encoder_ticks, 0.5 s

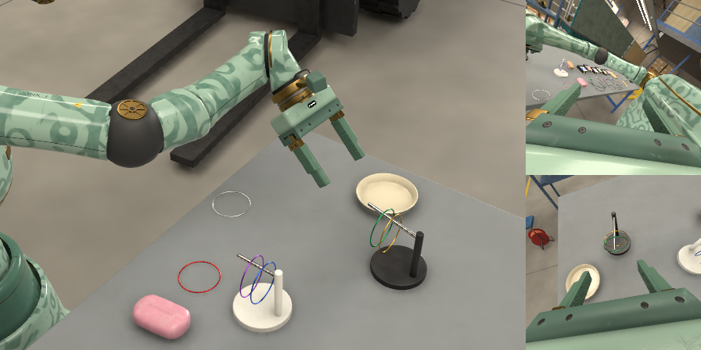R joints 87 22 -81 64 71 -116 -46, 687 -290 979, 40 -60 -69, -83 -56 1, 82. L joints 48 41 -25 121 -73 75 -42, 372 71 1172, -21 -98 -7, -91 17 38, 110. Torso joints 310. Camera 343 -1181 1746, 18 75 -64, 97 -24 -1
3033,2297,1125,2771,2854,729,1519,82,2590,2514,1768,3429,1215,2899,1568,110,310

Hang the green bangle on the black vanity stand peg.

3069,2289,1196,2742,2994,666,1482,82,2590,2514,1768,3429,1215,2898,1568,110,310
